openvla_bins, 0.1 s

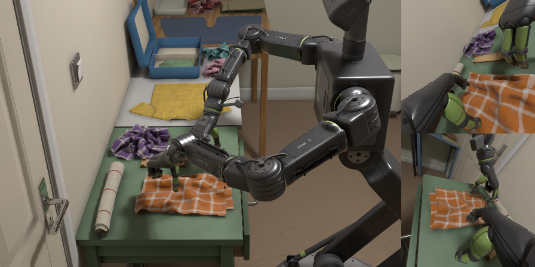R 27 74 1829, 13 91 39, -66 37 -65, 80, tips 15 -1 124, 24 94 125, 6 94 125, -10 40 66, -21 39 60. L -111 150 1712, -2 84 55, 68 42 -61, 80, tips 15 1 124, 23 -94 125, 6 -94 126, -10 -40 66, -22 -39 60. Base. Camera 1828, -3 -87 -50

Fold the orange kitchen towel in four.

122 128 128 128 141 135 213 128 128 128 128 128 128 128 128 128 128 128 128 128 128 128 133 131 123 130 119 119 210 128 128 128 128 128 128 128 128 128 128 128 128 128 128 128 128 128 128
